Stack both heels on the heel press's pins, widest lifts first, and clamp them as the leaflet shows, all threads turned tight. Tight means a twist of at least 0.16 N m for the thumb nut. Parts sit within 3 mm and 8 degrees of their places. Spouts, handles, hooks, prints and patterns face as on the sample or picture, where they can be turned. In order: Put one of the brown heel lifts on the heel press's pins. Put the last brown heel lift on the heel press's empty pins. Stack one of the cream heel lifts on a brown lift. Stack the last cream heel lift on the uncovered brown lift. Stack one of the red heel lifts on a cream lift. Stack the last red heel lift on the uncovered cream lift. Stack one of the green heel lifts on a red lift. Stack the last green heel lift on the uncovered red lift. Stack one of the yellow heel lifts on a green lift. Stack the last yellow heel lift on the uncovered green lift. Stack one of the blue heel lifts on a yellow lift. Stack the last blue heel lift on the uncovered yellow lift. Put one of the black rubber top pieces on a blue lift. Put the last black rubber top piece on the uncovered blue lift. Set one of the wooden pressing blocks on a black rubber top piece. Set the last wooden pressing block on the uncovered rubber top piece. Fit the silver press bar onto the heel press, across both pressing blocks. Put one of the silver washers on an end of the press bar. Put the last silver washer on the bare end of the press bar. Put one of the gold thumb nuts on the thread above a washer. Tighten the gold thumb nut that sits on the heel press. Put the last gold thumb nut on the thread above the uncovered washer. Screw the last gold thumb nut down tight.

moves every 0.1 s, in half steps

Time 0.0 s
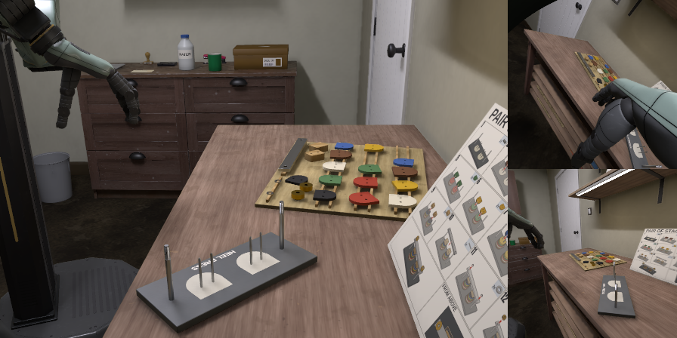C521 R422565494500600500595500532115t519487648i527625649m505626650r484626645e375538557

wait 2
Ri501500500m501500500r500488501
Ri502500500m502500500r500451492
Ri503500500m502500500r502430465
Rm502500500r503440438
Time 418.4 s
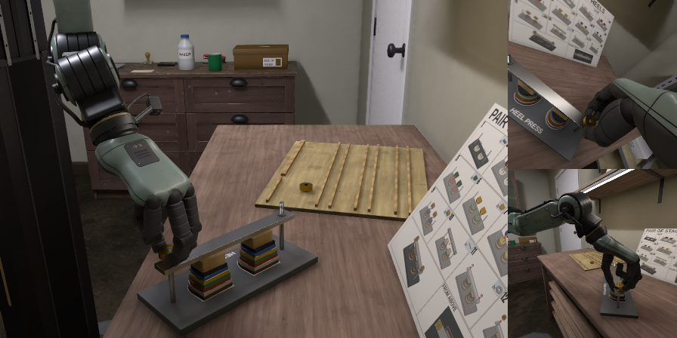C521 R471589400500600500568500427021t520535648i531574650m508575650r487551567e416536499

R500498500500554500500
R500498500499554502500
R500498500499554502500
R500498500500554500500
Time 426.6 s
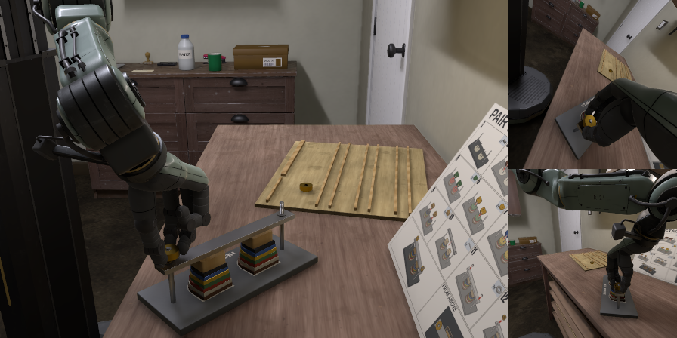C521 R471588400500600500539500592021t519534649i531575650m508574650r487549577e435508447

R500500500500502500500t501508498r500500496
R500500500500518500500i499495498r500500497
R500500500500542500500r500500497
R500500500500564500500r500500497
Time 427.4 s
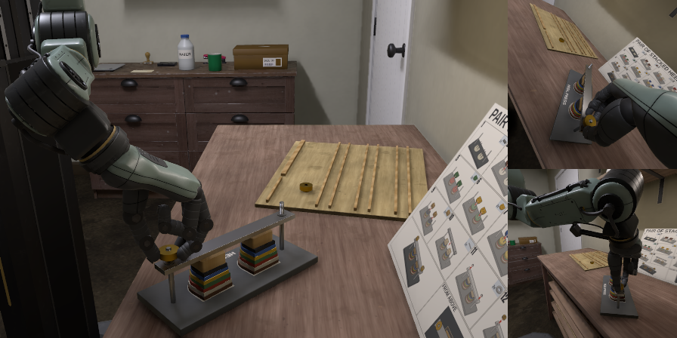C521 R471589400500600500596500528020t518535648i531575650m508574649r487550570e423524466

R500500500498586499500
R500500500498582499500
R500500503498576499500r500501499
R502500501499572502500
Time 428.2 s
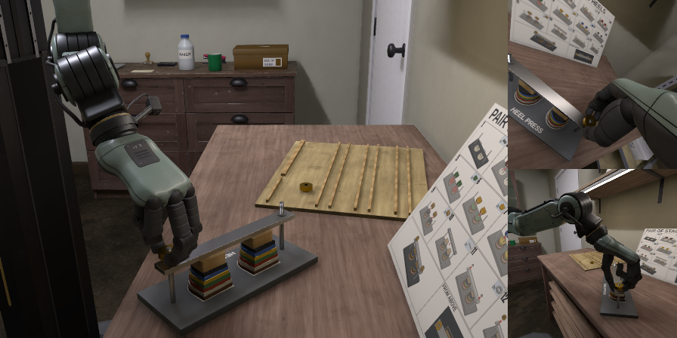C521 R471589400500600500569500428020t518535648i531575650m508574649r487551567e416535497

R502498501499554502500
R502498501499552502500
R502500501500552500500t504510498
R502498501500554500500
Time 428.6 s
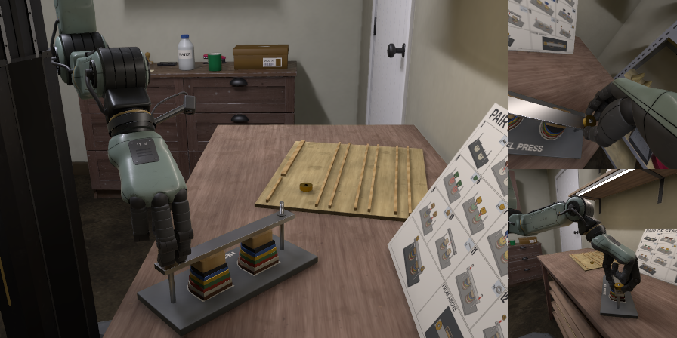C521 R471589400501600501534500406020t518535648i531575650m508574649r487551567e416536502

R502498501499554502500
R502498501499554502500
R502498501499556502500
R502498501500558503500
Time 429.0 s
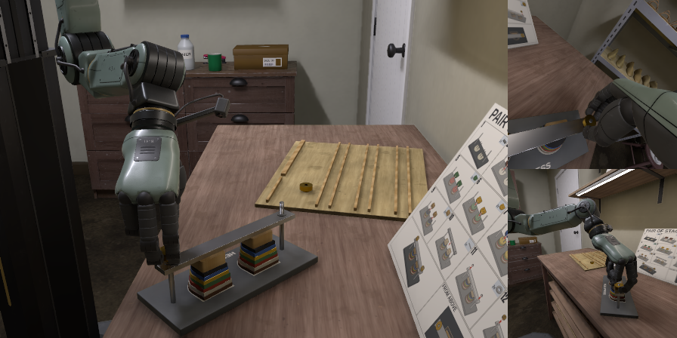C521 R471589400501600500491500400020t519535648i531576650m508574649r487551567e418536502

R503498500502560501500
R503500500502564501500
R503498500502568501500
R503498500502574501500
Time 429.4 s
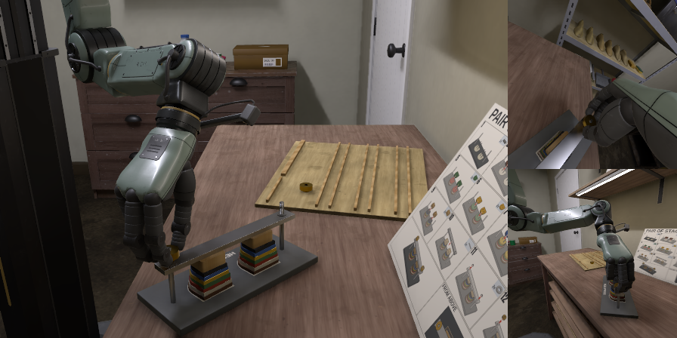C521 R471589400501600500444501417020t519535648i531576650m508574649r487551567e426534494

R503500500502578501500
R503498500503580503500
R503498500503582503500
R501498498502582501500
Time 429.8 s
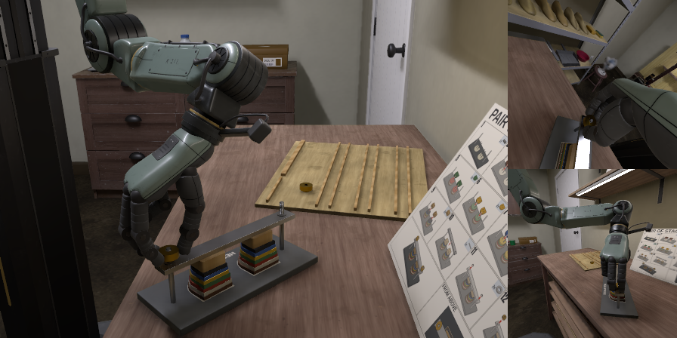C521 R471589400501600499406501466020t519535648i531576650m508574649r487551567e440527481

R501498498502582501500
R500498500503570503500
R500498500504550501500
R500496500503530500500i499492498m500497500
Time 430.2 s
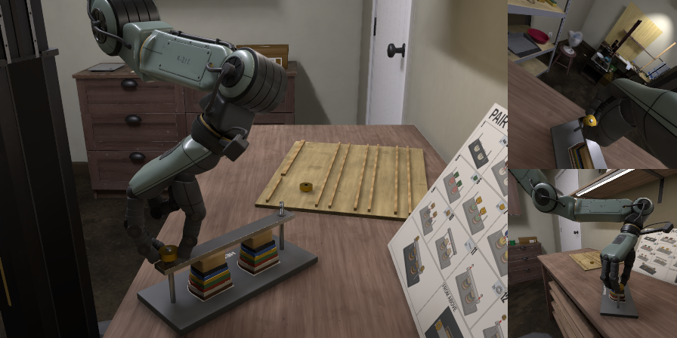C521 R471589400500600499401500512020t519535648i531575650m508574649r487551567e448517468

hold
hold
hold
R501500498500496500500t501508498i499495498
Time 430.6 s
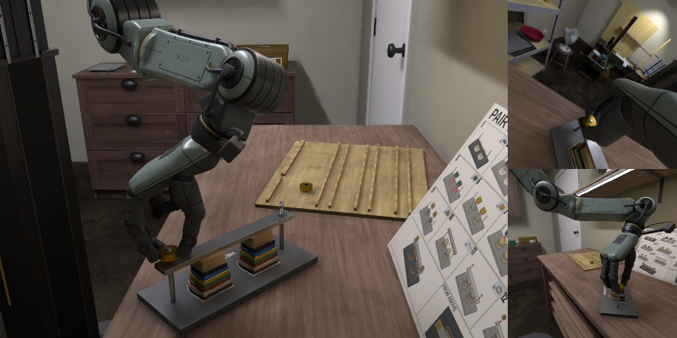C521 R471589400500600500401500514020t519535649i531575650m508574650r487551567e449516466

R501500498500490500500t500502500i500498500m500499500
R500500500500472500500t500499500i500501500m500501500
R500500500500452500500
R502502501500434500500t500499500i500501500m500501500
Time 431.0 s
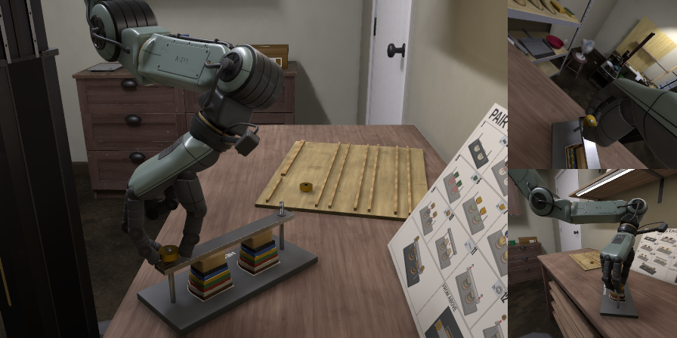C521 R471589400500600500401500486023t519533649i531576650m508576650r487551567e446520471

R502502501500420500500t500499500i500501500m500501500
R500500500500416500500t500497500i500504500m500504500
R500500500498416499500t500493500i500507500m500509499r500499504
R500502500498418499500m500509499r500499506
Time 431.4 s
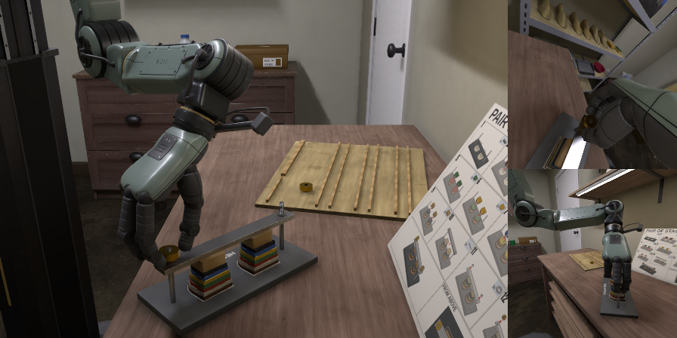C521 R471589400500600501429501429034t519529649i531582650m508582650r487551569e434530487

R499502502497422500500t501497500m500505500r500499506
R499500502498426499500t501500500i499501500r500499507
R499500502498428499500r500499506
R500502500498436499500r500499505
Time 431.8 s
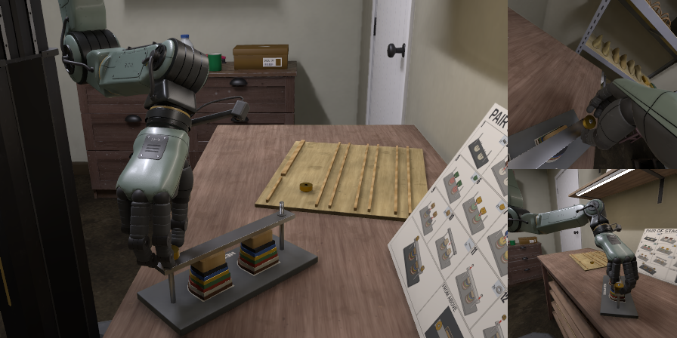C521 R471588400499600500479500402038t519528649i531584650m508585650r487549578e423535498

R500502500500442500500
R500502500500444500500
R500502500500444497500
R499502502500446497500
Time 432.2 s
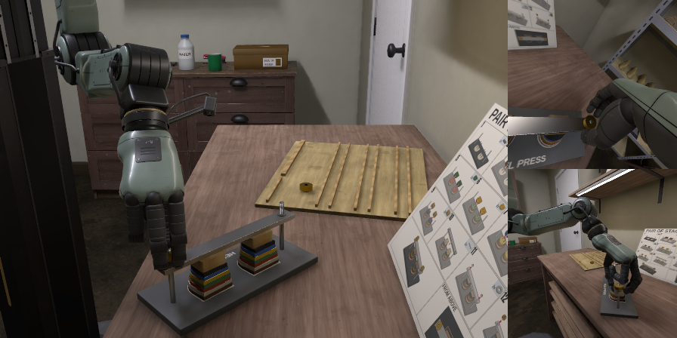C521 R471589400499600500517500401038t520528649i530584650m508585650r487549579e417536502

R499500502501448498500
R499502502500448500500
R498502499500448500500
R500500500500448500500
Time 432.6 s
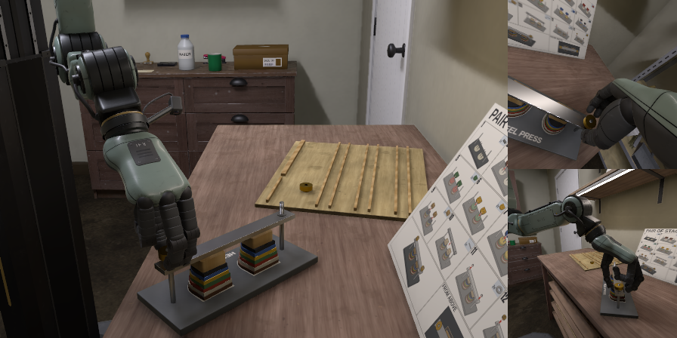C521 R471589400500600500559500419038t520528649i530584650m508585650r487549579e416536501

R500500500501446498500
R500500500501446498500
R498500499500444500500
R498500499500440500500
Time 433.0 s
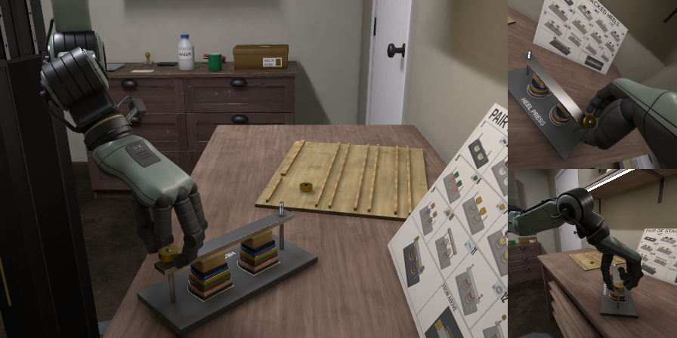C521 R471589400500600499587500451038t520528649i530584650m508585650r487549579e416535494

R500500500502436501500
R500500500502432501500
R500500500502426501500
R500500500502420501500
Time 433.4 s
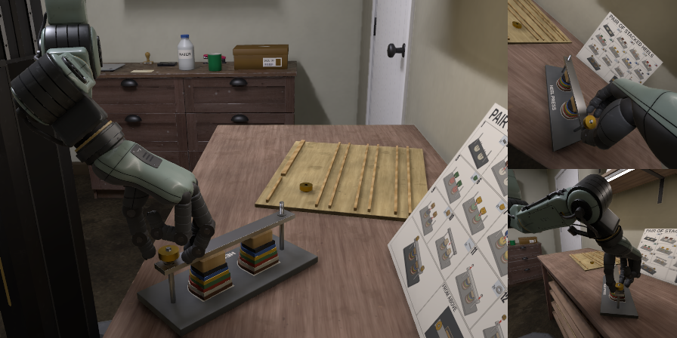C521 R471589400500600499600500504038t520528649i530584650m508585650r487549579e419530479

R498500499502418501500
R500500500502414501500
R500500500502414501500
R500500500502414501500
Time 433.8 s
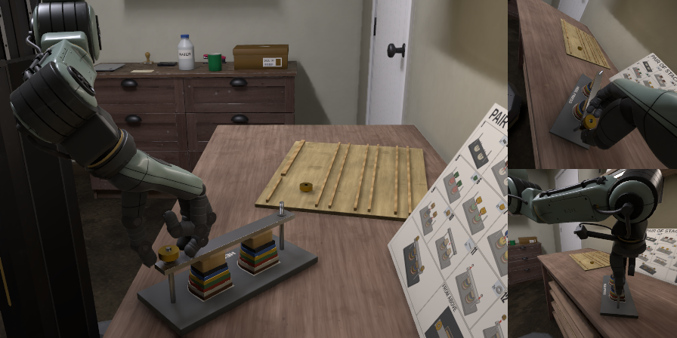C521 R471589400501600499577500564038t520528649i530584650m508585650r487549579e425520460

R502500501502416501500
R502498501500432503500
R500498500500454503500
R499498502500474503500
